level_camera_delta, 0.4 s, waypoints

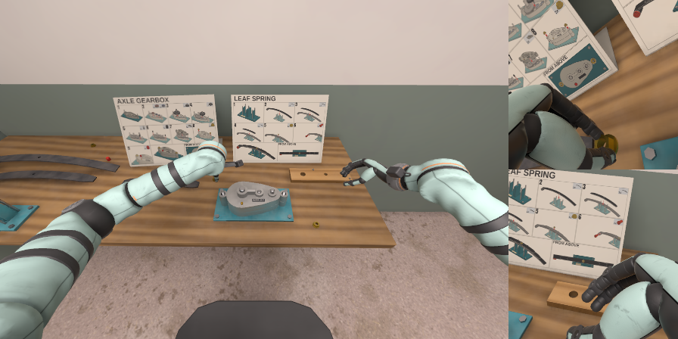R 275 398 342, -63 76 12, 18 0 98, 26, tips 12 20 105, 18 58 105, 4 59 105. L -144 485 421, 1 100 -1, 45 -1 -89, 4, tips 13 -28 104, 13 -52 106, 5 -38 53. Base. Head 0 41. Camera 588, 0 73 69, 100 0 0

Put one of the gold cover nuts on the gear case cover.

R500500500500500500501t500500500i500500500m500500500 L462550563502504500496t501486495i503516494m500500500 B500500500
